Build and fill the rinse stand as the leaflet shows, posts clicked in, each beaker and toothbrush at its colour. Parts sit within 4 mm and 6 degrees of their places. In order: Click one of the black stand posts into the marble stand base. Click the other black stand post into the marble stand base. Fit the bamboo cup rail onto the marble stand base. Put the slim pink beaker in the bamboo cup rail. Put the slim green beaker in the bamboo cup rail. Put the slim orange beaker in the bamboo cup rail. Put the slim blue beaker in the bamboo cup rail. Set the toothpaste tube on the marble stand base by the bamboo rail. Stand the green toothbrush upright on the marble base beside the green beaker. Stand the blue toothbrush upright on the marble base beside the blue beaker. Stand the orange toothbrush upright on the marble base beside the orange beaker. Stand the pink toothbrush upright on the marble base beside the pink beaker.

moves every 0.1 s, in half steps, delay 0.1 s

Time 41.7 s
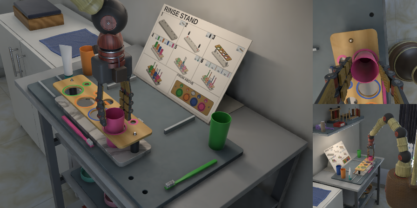C534 R474639439501600500418501442055e392502435

hold
hold
hold
hold
hold
R497494499
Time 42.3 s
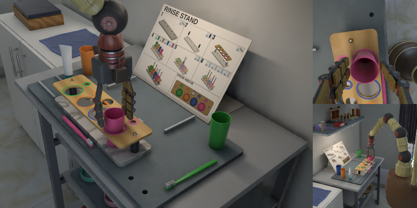C534 R474639439501600500418501442070e392503435

hold
R497484499
R497466499
R516446501498496496506
R545438504496490493500
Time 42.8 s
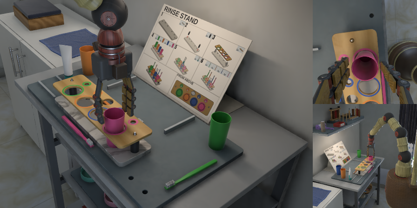C534 R475635439501600500418501442070e391501435

R579446509495484489500
R602464510494480488500
R614482511491478487500
R616488512490476485500
R615490513489476483500
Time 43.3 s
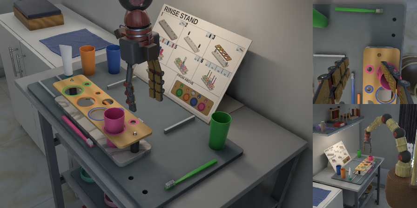C534 R501626442512599495430504429075e400507438

R615492513489476483500
R615496513487476484500
R616502510487474484500
R614508511487474484500
R609512511485474483500
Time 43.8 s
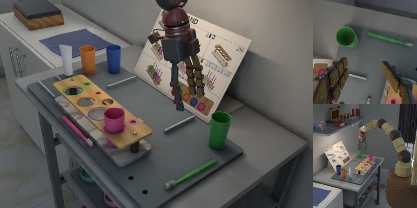C534 R530626446525596489448504415076e414523442

R588516509486478485500
R559520506489484488500
R530514502493490490500
hold
hold
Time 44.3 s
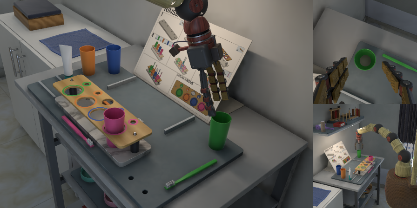C534 R544631447534593484459500409076e421534445

hold
hold
R497500499
hold
hold
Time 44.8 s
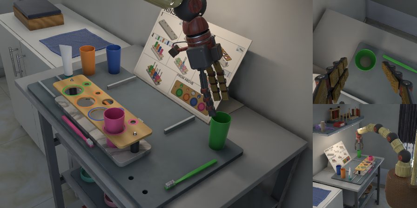C534 R544631447534593484459500409076e420534445

R496496497
R496498497
hold
hold
hold
R501510497
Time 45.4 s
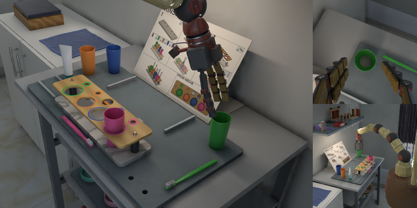C534 R544632447534593484459500409076e421534445

R505526493
R511542490501498502500
R513540491
R512536492
R508526494
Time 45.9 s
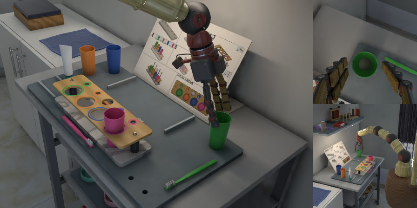C534 R547640446533593485459500409076e424541444

R503512496
R497502499
hold
R496496500502500499477
hold
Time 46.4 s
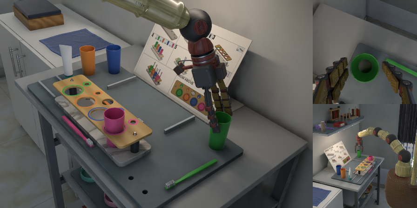C534 R548643445534593485459500409076e425544444

hold
hold
hold
hold
hold
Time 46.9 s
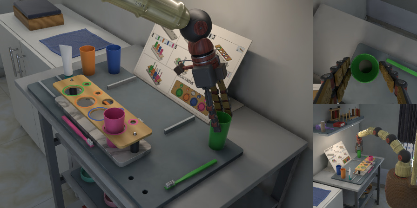C534 R548643445534593486459501409056e425544444

hold
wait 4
R495494498
hold
hold
hold
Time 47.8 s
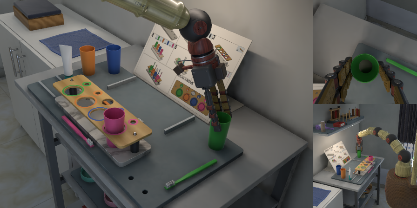C534 R548643445534593486459501409055e425544443

R490470503
R479448507
R450430517499496498500
R414434526498494501500
R392436535500492500500
R385442539501490502500
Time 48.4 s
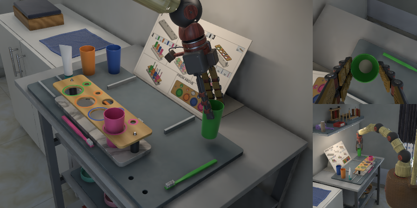C534 R537631449535593486462500407055e413523445

R380454542499488503500
R381460543499488503500
R379464544500490504500
R378466543502490504500
R375470542501490502500
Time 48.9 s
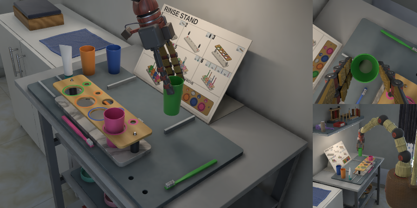C534 R511621459536593489470500404055e395505447

R373472543499490503500
R373476545499490503500
R375480546499488503500
R374486544501488502500
R374488544501488502500
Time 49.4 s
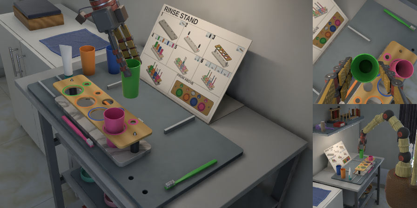C534 R479615469537593492480500402055e372491448

R372494543502488504500
R374496544499488503500
R376504543499488503500
R382512542501488502500
R407520534501488502500
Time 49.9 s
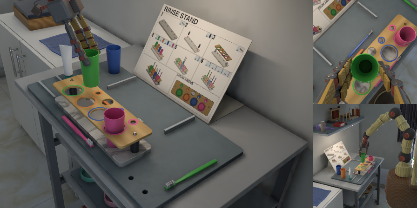C534 R449614480538592496490500401055e350483446

R439520522501492502500
R470516511
R490506503501498502500
hold
hold
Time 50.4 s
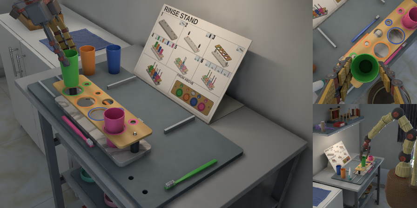C534 R435618485538593499496500400055e343483445

hold
hold
hold
R500498500
hold
hold
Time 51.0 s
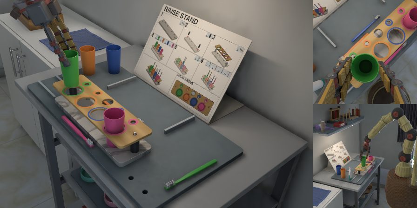C534 R435619485537593499496500400055e344483445

hold
R499518498
R501540497503500501500
R501562497
R502562499
R497562499
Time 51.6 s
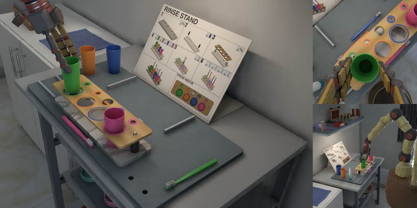C534 R435626485537593500496501400055e348486447

R497552499
R496538497
R496526497
R497510499
R497502499
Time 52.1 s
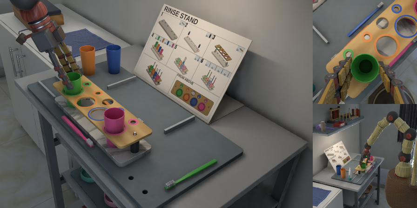C534 R435639485537593500496501400055e354492451

hold
hold
R499498498500500500515
hold
hold
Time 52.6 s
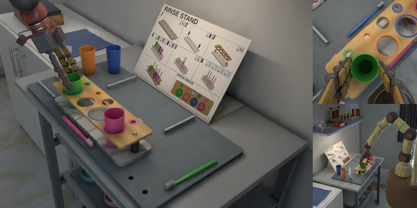C534 R435639485537593500496501400055e354493451

R497498499
hold
hold
R499484498
R499462498
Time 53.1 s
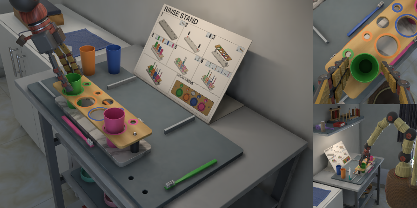C534 R435639485537593500496501400071e354493451

R500444518499498503506
R501436554497492508500
R504446590497488515500
R507462614495484521500
R505478623495482521500
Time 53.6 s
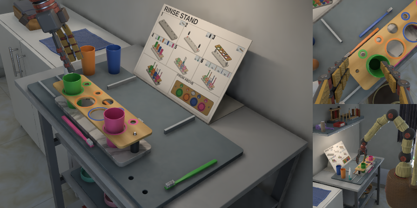C534 R436626500529596500503499400071e355487456

R504486626497482520500
R503492624498482521500
R503496624500482522500
R503502624500480522500
R503510620500480522500
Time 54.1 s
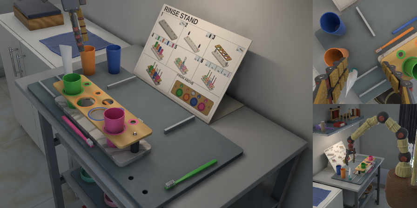C534 R437625528513599499518497402076e364493469

R502516600501482520500
R502522569503486514500
R500518536502490508500
R499508512502496504500
hold
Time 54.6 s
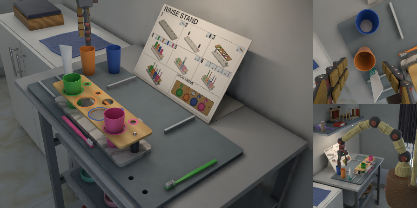C534 R438630547500600499530499405076e374503483

hold
hold
hold
hold
R499514498
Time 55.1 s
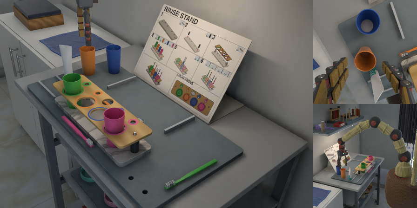C534 R438630547500600500530500405077e375504484

R496532497
R495548496
R497548499
R499542498
R499532498
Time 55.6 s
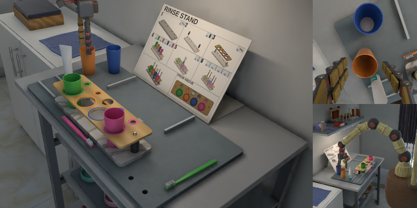C534 R438640547500600500530500405077e377509487

R498518496
hold
hold
R497496499502500499477
hold
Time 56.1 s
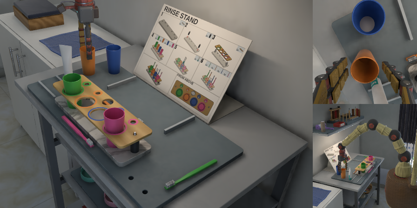C534 R438643547500600500530500405076e378510487

hold
hold
hold
hold
hold
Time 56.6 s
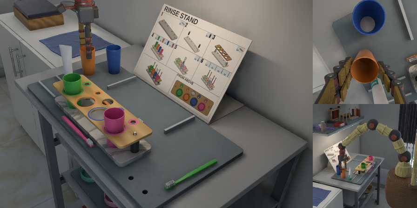C534 R438643547500600501530501405055e378510487

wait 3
R500476496
R505454488
R526432467499506498500
R541428440500510500500
R553428419500516500500
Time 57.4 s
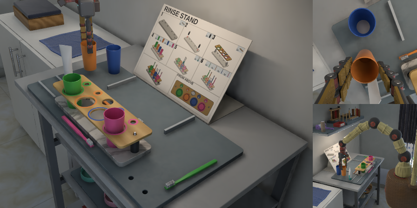C534 R441634543501600500527500404055e377506484

R554436407500518500500
R547444399498518501500
R538450395498518501500
R528458389498518501500
R520462386499520498500
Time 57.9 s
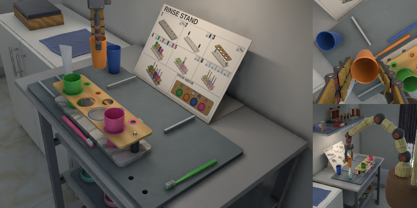C534 R454619516500600501511501401055e377497467

R511468382499520498500
R501474380497520499500
R491484377498520501500
R481492379498522501500
R472504384498522501500
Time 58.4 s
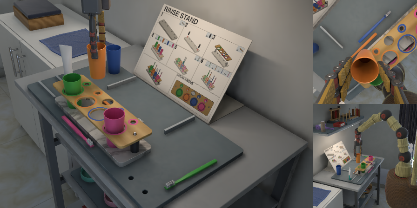C534 R455615489500600501495501400055e373491454

R465512397497520499500
R468520424497516499500
R476520454497512499500
R487514480
hold
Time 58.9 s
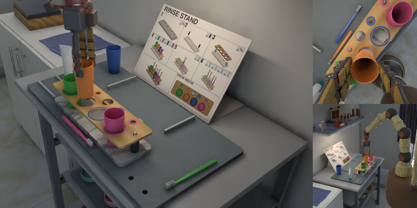C534 R449619469501600501481501402055e368487445

hold
hold
hold
hold
R496516500
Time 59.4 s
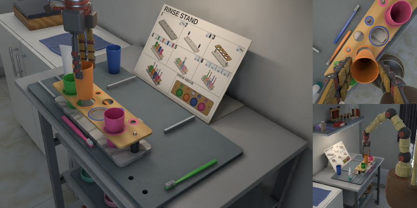C534 R449619469500600500481500402055e368487445

R496540502503500501500
R495560503
R498562501
R497558499
R497550499
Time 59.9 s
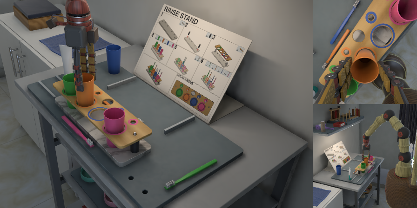C534 R449631470500600501481501402055e373491447

R497536499
R495526498
R497510499
hold
hold
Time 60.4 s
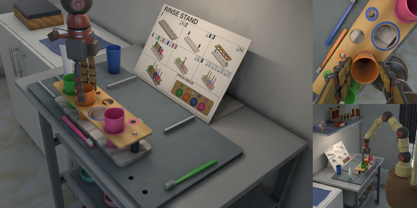C534 R449639470500600501481501402055e378495448

R497498499500500500515
hold
hold
hold
hold
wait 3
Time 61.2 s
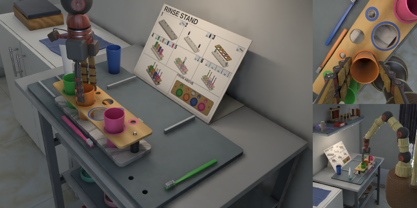C534 R449639470500600501481501402063e378495448

hold
hold
R497484499
R497464499
R502446517501498497506
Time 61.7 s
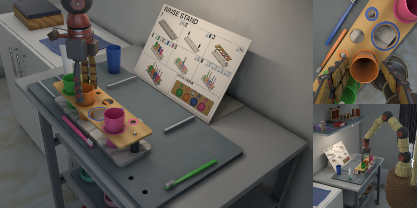C534 R449637470500600501481501402071e377494448

R505438549501494497500
R511446582503488496500
R514462605503484496500
R517478615504484494500
R517486617504484494500
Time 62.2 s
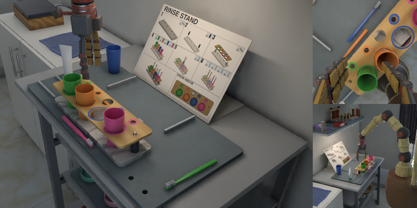C534 R451626487503600502489503401076e373492452

R517488615505484493500
R517490615506484495500
R515492616505484493500
R517494615505484493500
R516498618505484493500
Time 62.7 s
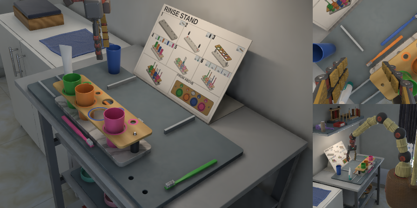C534 R456625516507600505503505400076e376496464

R517500617505482493500
R516506613504482491500
R516508609504482491500
R513514590505484493500
R510518563504488494500
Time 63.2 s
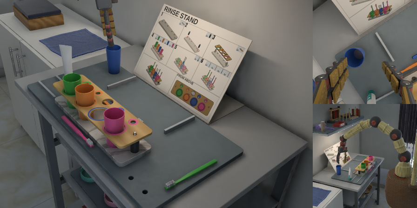C534 R461627547512599510520507402076e381507481

R505514531
R499504512503498496500
hold
hold
hold
